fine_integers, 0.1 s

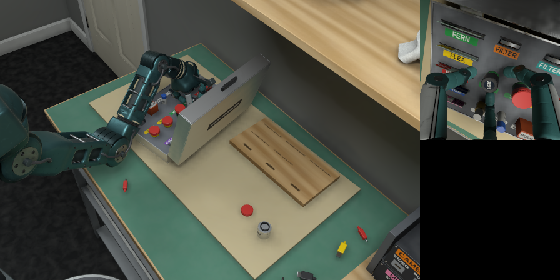R 673 -9 928, 21 -8 -97, -92 31 -23, 52, tips 0 -34 152, 30 17 152, -30 17 152. Base. Camera -150 -642 1900, 55 37 -75, 58 -82 1
67330,-925,92840,-17505,24330,-2826,5198,0,-3404,15238,2982,1722,15197,-2979,1720,15216,0,0,0

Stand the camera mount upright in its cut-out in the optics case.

67334,-925,94357,-17504,24327,-2828,5173,0,-3415,15237,2983,1745,15191,-3050,1784,15211,1,0,-1
